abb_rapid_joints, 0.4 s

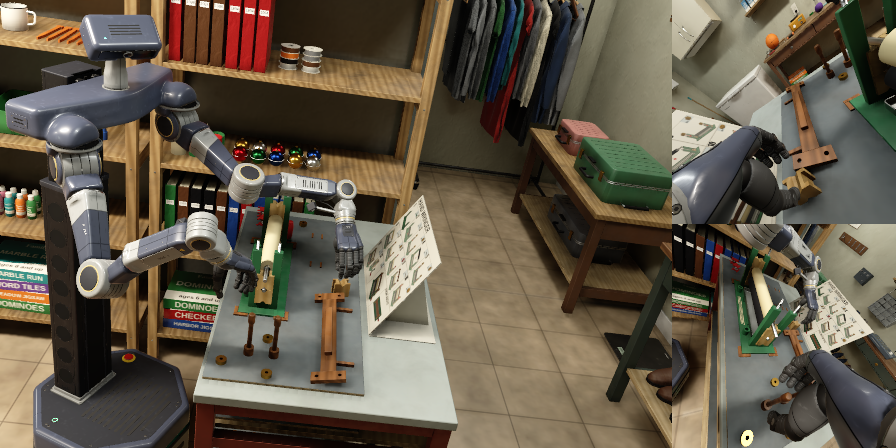R joints 32 54 -32 80 67 -105 -49, 523 -186 197, -2 0 -100, 30 95 0, 42, tips 15 18 124, 21 75 125, 3 76 125, -12 76 122, -27 78 109. L joints -7 72 81 44 -25 -86 -96, 664 222 94, 9 -13 -99, -58 80 -16, 42, tips 15 -18 124, 21 -75 126, 4 -75 125, -12 -76 122, -27 -78 109. Torso joints 587. Base. Camera 1176 -1372 1114, -29 84 -46, 91 39 14
T_ROB_R: MoveAbsJ [32.0,54.2,-32.2,80.4,66.6,-105.2,-48.9], vmax, fine, tool0;
T_ROB_R: g_MoveTo 42.5;
T_ROB_R: Set_thumb [15.3,18.0,124.1];
T_ROB_R: Set_index [21.2,75.4,125.0];
T_ROB_R: Set_middle [3.5,75.6,125.1];
T_ROB_R: Set_ring [-12.1,76.2,122.0];
T_ROB_R: Set_little [-27.2,78.4,108.8];
T_ROB_L: MoveAbsJ [-7.3,72.0,81.1,44.3,-24.8,-85.7,-95.7], vmax, fine, tool0;
T_ROB_L: g_MoveTo 42.1;
T_ROB_L: Set_thumb [14.6,-18.2,124.5];
T_ROB_L: Set_index [21.0,-75.2,125.7];
T_ROB_L: Set_middle [4.1,-75.5,125.1];
T_ROB_L: Set_ring [-12.4,-76.2,121.7];
T_ROB_L: Set_little [-27.5,-78.1,109.1];
Set_torso [587.1];
Set_base [0.0,0.0,0.0];

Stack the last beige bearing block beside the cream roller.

T_ROB_R: Set_thumb [15.4,18.9,124.1];
T_ROB_R: Set_index [21.2,74.7,125.0];
T_ROB_R: Set_middle [3.5,75.7,125.1];
T_ROB_R: Set_little [-27.1,78.4,108.8];
T_ROB_L: MoveAbsJ [-7.3,70.8,81.2,43.9,-24.0,-84.8,-96.3], vmax, fine, tool0;
T_ROB_L: g_MoveTo 42.5;
T_ROB_L: Set_thumb [14.7,-17.9,124.5];
T_ROB_L: Set_index [20.9,-75.4,125.8];
T_ROB_L: Set_middle [4.1,-75.6,125.1];
T_ROB_L: Set_ring [-12.4,-76.0,121.6];
T_ROB_L: Set_little [-27.4,-77.9,109.1];
Set_base [0.0,-0.2,0.0];
